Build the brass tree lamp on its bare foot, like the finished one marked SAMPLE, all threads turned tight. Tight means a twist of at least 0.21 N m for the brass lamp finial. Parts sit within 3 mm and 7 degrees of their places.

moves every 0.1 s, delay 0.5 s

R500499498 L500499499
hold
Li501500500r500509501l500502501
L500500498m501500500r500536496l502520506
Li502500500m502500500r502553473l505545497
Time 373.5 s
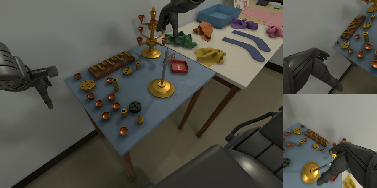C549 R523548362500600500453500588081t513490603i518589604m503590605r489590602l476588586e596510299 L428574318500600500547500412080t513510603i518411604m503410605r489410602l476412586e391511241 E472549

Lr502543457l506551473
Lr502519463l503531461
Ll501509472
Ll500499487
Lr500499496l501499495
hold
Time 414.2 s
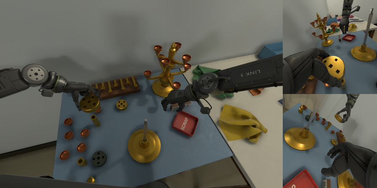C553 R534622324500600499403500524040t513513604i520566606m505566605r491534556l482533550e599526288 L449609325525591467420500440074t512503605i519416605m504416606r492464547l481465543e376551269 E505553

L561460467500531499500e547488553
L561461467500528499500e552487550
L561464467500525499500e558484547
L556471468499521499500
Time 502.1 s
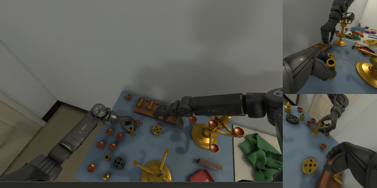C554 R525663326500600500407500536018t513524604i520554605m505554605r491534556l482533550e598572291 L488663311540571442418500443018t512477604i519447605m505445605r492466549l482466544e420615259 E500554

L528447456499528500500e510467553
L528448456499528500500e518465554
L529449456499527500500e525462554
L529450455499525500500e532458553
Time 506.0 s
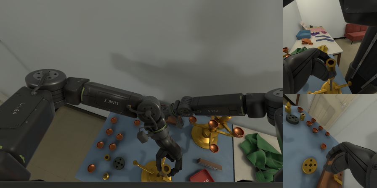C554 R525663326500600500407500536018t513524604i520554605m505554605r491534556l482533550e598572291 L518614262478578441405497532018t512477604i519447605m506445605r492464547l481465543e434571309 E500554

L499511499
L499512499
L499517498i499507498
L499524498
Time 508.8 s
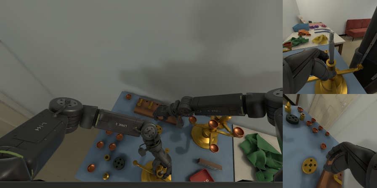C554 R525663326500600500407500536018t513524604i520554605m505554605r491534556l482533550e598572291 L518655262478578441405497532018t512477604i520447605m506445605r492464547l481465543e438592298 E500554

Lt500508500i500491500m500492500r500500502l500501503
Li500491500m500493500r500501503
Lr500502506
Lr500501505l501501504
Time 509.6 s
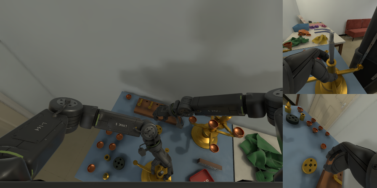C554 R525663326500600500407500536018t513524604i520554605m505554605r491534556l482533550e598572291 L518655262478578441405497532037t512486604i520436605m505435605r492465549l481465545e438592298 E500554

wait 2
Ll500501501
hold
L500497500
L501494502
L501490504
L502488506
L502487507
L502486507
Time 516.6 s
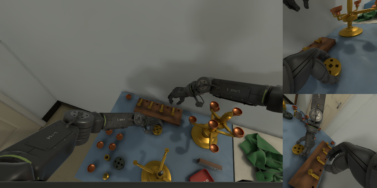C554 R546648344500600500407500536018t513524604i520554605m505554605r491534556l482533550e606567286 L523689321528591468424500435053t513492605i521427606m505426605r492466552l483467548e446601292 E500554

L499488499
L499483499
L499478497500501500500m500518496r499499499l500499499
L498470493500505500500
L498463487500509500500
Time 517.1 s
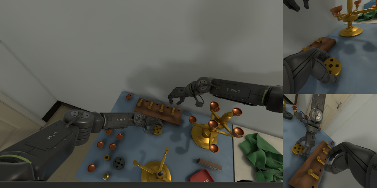C554 R546648344500600500407500536018t513524604i520554605m505554605r491534556l482533550e606567286 L523689321528591468424500435052t513492605i520427606m505427605r492466550l483467546e447600292 E500554

L497455477499516500500
L497449468499522500500r500499499l500499499
L496444461499528500500
L497442457500532500500
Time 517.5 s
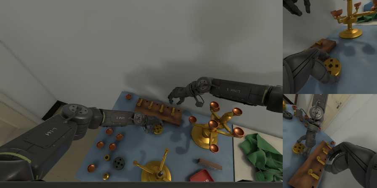C554 R546648344500600500407500536018t513524604i520554605m505554605r491534556l482533550e606566286 L524686321528591468424500435052t513492605i520427606m505427605r492466549l483467544e445596295 E500554

L497442454500535500500
L498443453500538500500e489477507
L498443452499540500500e493482505
L498444452499541500500e499483505
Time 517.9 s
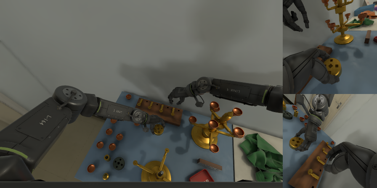C554 R546648344500600500407500536018t513524604i520554605m505554605r491534556l482533550e606566286 L523673315523591465416500446052t513492605i520427606m505427605r491465548l482466543e441583304 E500554

L498444451499541500500e508479507
L498445450499540500500e513478507
L497446449499538500500e518476507
L497447449499536499500e521477506
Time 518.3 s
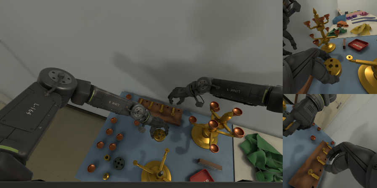C554 R546648344500600500407500536018t513524604i520554605m505554605r491534556l482533550e606566286 L522656302508591459402500480052t513492605i520427606m505427605r491465547l482465543e437571309 E500554

L497450448499532499500e524477505
L496455449499528500500e523478504
L496468456500522500500t502466491r500499499l500499500e523485502
L497483464500516500500e518493501
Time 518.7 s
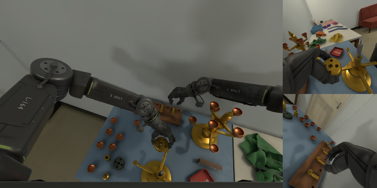C554 R546648344500600500407500536018t513524604i520554605m505554605r491534556l482533550e606567286 L521639286490591459403499524052t513492605i520427606m505427605r491465547l482465543e438564311 E500554

L498498476e513504499
L498508487499505500500e508508499
L498509494e504508499
Le503506499
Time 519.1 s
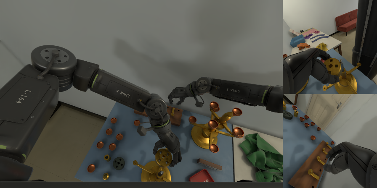C554 R546648344500600500407500536018t513524604i520554605m505554605r491534556l482533550e606567286 L519624271476591466418500557052t513492605i520427606m505427605r491465547l482465543e445556313 E500554

L499501499
hold
hold
hold
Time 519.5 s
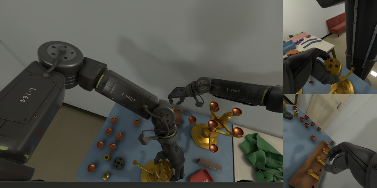C554 R546648344500600500407500536018t513524604i520554605m505554605r491534556l482533550e605567286 L518621262471591469426499568052t512492604i520427606m505426605r492464547l482465543e450555314 E500554

hold
hold
hold
L498499498502499498500
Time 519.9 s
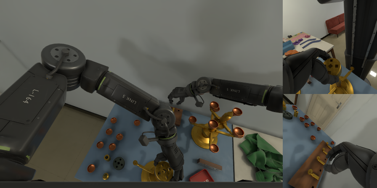C554 R546648344500600500407500536018t513524604i520554605m505554605r491534556l482533550e606566286 L518623262471590469427500568052t512492604i520427606m505426605r492464547l482465543e450556313 E500554

L497499498503499496500
L497501498
L498503499502500498500
L499506499
L499508499
L499509499
L499509499
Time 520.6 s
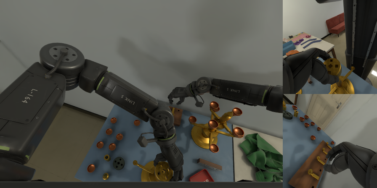C554 R546648344500600500407500536018t513524604i520554605m505554605r491534556l482533550e605567286 L518623262473592470426500568052t512492604i520427606m505426605r492464547l482465543e450555313 E500554

L499509499
L499509499
L499509499t504466492i498518498m501518496
L499508499
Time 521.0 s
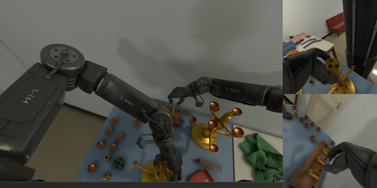C554 R546648344500600500407500536018t513524604i520554605m505554605r491534556l482533550e606567286 L518625262474592471426500568052t512492604i520427606m505426605r492464547l482465543e449556313 E500554

L499505499
hold
hold
hold
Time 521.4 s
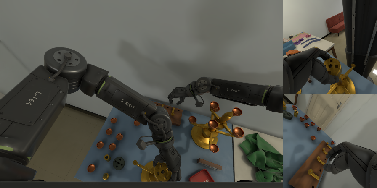C554 R546648344500600500407500536018t513524604i520554605m505554605r491534556l482533550e606567286 L518629262474592471426500568052t512492604i520427606m505426605r492464547l482465543e450558313 E500554

hold
hold
hold
L499504499
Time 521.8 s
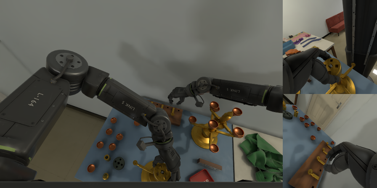C554 R546648344500600500407500536018t513524604i520554605m505554605r491534556l482533550e606567286 L517631262474592471426500568052t512492604i520427606m505427605r492464547l482465543e450560313 E500554

L499510498501499499500
L499514498
L499516499501498499500
L499516499500498500500
L499516499500498500500
L499516499500498500500
L499515499
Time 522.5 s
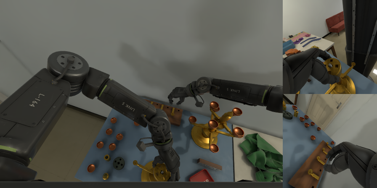C554 R546648344500600500407500536018t513524604i520554605m505554605r491534556l482533550e606567286 L517633262474592472426500567052t512492604i520427606m505427605r492464547l482465543e450561312 E500554

L499514499
L499512499e498514496
hold
hold
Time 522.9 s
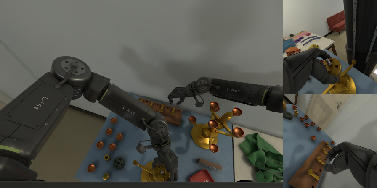C554 R546648344500600500407500536018t513524604i520554605m505554605r491534556l482533550e606567286 L517639262475592471425500566052t512492604i520427606m505427605r492464547l482465543e451564312 E500554

L499500499
hold
hold
hold
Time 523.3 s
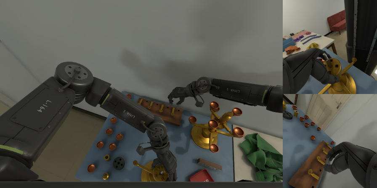C554 R546648344500600500407500536018t513524604i520554605m505554605r491534556l482533550e606567286 L517644262475592471424500565052t512492604i520427606m505427605r492464547l482465543e451568311 E500554

hold
hold
hold
hold
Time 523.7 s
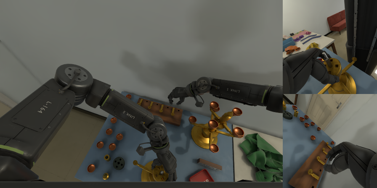C554 R546648344500600500407500536018t513524604i520554605m505554605r491534556l482533550e606567286 L518644262475592471424500565052t513492605i520427605m505427605r492464547l482465543e450569310 E500554

hold
hold
hold
hold
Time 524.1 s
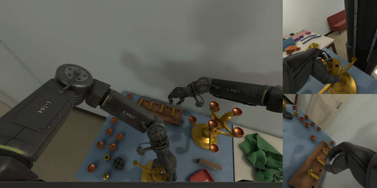C554 R546648344500600500407500536018t513524604i520554605m505554605r491534556l482533550e606567286 L518644262475592471424500565052t513492605i520427605m505427605r492464547l482465543e450569310 E500554

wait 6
R494507503501500500500t500499500i500501500m500501500 Lt503469494i498516498m500516497
R488515508502500499500 L499500498t501485499i499507500m500507499
R481526513504499498500 Lt500501500i500499500m500499500
R476534517507499498500
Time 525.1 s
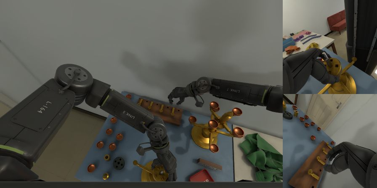C554 R546648344500600500407500536018t513524604i520554605m505554605r491534556l482533550e606567286 L518644262475592471424500565052t513492605i520427605m505427605r492464547l482465543e450569310 E500554

R474541518508498497500 Lt500501500i500498500m500498500
R474544518509498497500 Lt500501500i500498500m500498500
R479542514508498497500 L499499499t500503500i500496500m500496500
R485537510506499498500 Lt500509499i500491500m500491500r500501504l500501503
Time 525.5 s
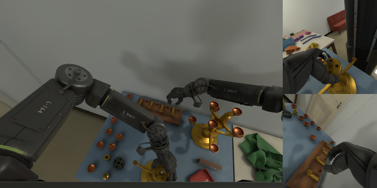C554 R544651346500600501407500536019t512523605i520555605m505555605r491534556l482533550e604568287 L518644262475593471424500565054t513494605i520427605m505427605r492464547l482465543e450569310 E500554

R491530506 L500494500t500511500i500489500m500490500r500501503l501502504
R495523502503500499500 L501490501t500507500i500494500m500494500r500502505l501503504
R498514500 L502486502t500502500i500499500m500499500r500500503l500501503
R499507499 L503484503t500499500i500503500m500502500r500500503l500500503
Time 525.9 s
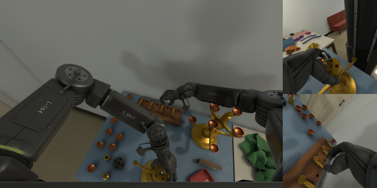C554 R536664352503600509406500534020t512523605i520555605m505555605r491534556l482533550e594576292 L518644262475592471424500565059t513496605i520425605m505424605r492464547l482465543e451569310 E500554

L503481504501499499500r500500502
L503480507502498499500
L501483517504495497500r500500501l500500501
L498489529506491495500r500500501
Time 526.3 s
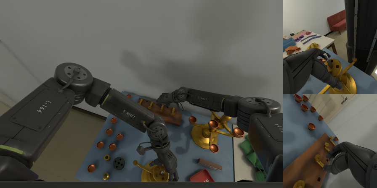C554 R534674354505599512406500533020t512523605i520555605m505555605r491534556l482533550e585585293 L518643262475593471424500565079t513506604i520414605m505414605r492466551l482467547e451568310 E500554

L491503540510485493500
L483518547514481491500r500501501e459497498
L470528544518478491500e449502494
L458530537519478491500e437510487
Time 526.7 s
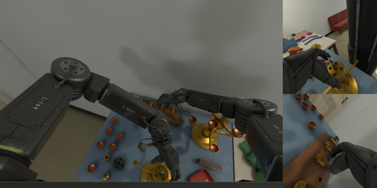C554 R534675355505599513406500533020t512523605i520555605m505555605r491534556l482533550e584587292 L519637264477593472423500564076t513505604i520417605m505416605r492466554l482467549e450565312 E500554

L450524529518480492500e426521476
L448517523515483493500e421528465
L454511520510489496500e434524465
L462507516506494499500e453515471
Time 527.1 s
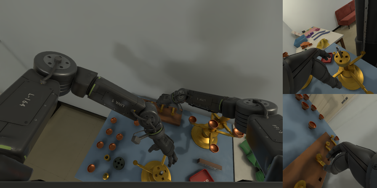C554 R534675354505599513406500533020t512523605i520555605m505555605r491534556l482533550e584587292 L517639277488597480414500551076t513505604i520417605m505416605r492466555l482467550e442561312 E500554

L476504510
hold
hold
hold
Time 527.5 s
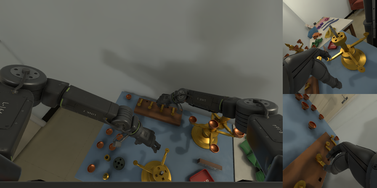C554 R534675354505599513406500533020t512523605i520555605m505555605r491534556l482533550e585587292 L503646288500600496405501531076t513505604i520417605m505416605r492466555l482467550e420566306 E500554

hold
hold
hold
hold
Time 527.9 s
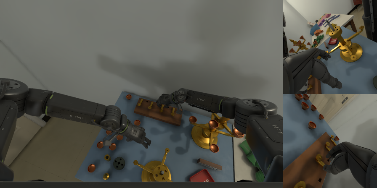C554 R534675355505599513406500533020t512523605i520555605m505555605r491534556l482533550e584587292 L495648292500600500404500527076t513505604i520417605m505416605r492466555l482467550e408570299 E500554

R500499499
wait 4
R500504499
R500510500
R500514500
R499515500
R499515499
R500514499
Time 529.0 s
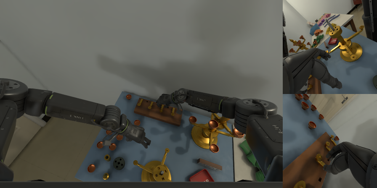C554 R534675355505599513406500533020t512523605i520555605m505555605r491534556l482533550e584587292 L495648292500600500404500528076t513505604i520417605m505416605r492466555l482467550e408570299 E500554

R500510499
hold
hold
hold
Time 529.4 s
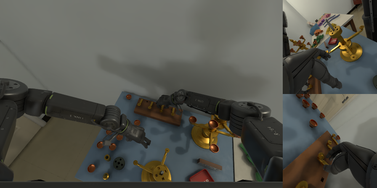C554 R534679355505599513406500533020t512523605i520555605m505555605r491534556l482533550e581590291 L495648292500600500404500528076t513505604i520417605m505416605r492466555l482467550e408570299 E500554

hold
hold
hold
Rt500505500i500495500m500495500
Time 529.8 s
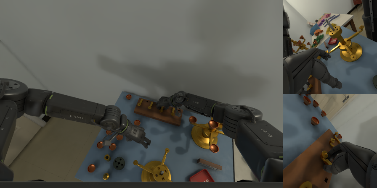C554 R534683355505599513406500533020t512523605i520555605m505555605r491534556l482533550e578593291 L495648292500600500404500528076t513505604i520417605m505416605r492466555l482467550e408570299 E500554

hold
Rt500505500i500495500m500495500
Rt500505500i500494500m500494500
R500500498t500503500i500494500m500494500
Rt500500499m500500499
Rt501507498i499498499m500498498
Rt501513496i499497498m499496497r500500498l500500499
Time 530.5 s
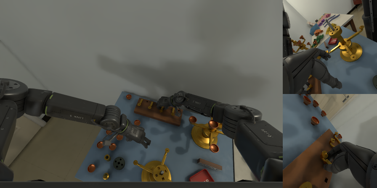C554 R534683355505599513406500533013t512526605i520552606m505552605r491534556l482533550e578593291 L495648292500600500404500528076t513505604i520417605m505416605r492466555l482467550e408570299 E500554

Rt502516495i499496497m499494497l500500498
Ri499495498r500500497
R500497499t502513496i499494498l501500498
R500491499m500494498r500500498l501501498
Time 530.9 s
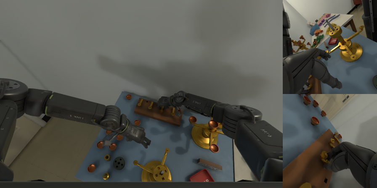C554 R534683355505599513406500533009t512526605i520548606m506548606r491534556l482533550e578593291 L495648292500600500404500528076t513505604i520417605m505416605r492466555l482467550e408570299 E500554

R500486499t501513496r500500498
R500483499r500500498l500500498
R500481498
R500480498r500500498l500500498
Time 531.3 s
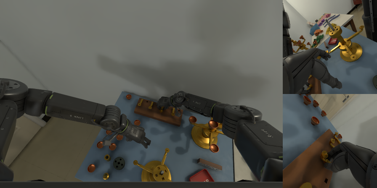C554 R534683355505599513406500533007t512529604i520549605m505549605r491534553l482533548e578593291 L495648292500600500404500528076t513505604i520417605m505416605r492466555l482467550e408570299 E500554

R499478494499499500500
R498474488499496501500
R495469476498492501500r500501498l500501499
R493466462497486501500
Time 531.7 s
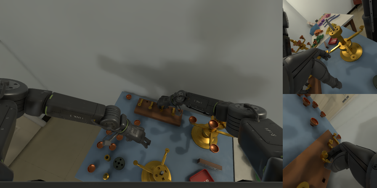C554 R534680355505599513406500533007t513529604i520549605m505549606r492534551l482534546e580591291 L495648292500600500404500528076t513505604i520417605m505416605r492466555l482467550e408570299 E500554

R491464450495481501500
R490465443494477501500
R489466439493475501500
R489468437493474500500
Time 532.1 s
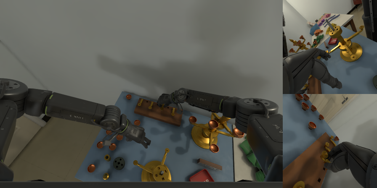C554 R534674354505599513405500532007t513529604i520549605m505549606r492534549l482534544e586585292 L495648292500600500404500528076t513505604i520417605m505416605r492466555l482467550e408570299 E500554

R489470438493475500500
R489472440494478500500
R490476447495482500500
R492480456496487499500
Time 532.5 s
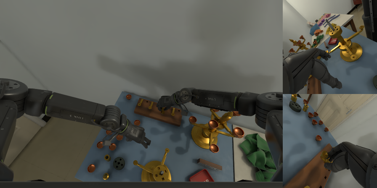C554 R531663341502599510401500515007t513529604i520549605m505549606r492535548l482535543e595577291 L495648292500600500404500528076t513505604i520417605m505416605r492466555l482467550e408570299 E500554

R494486468497491499500
hold
R498496491499498500500
hold
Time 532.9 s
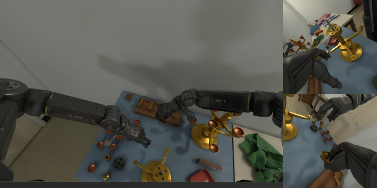C554 R527653321500600504401500488007t513529604i520549605m505549606r492535548l482535543e602571289 L495648292500600500404500528076t513505604i520417605m505416605r492466555l482467550e408570299 E500554

hold
hold
L497499509
L494499520
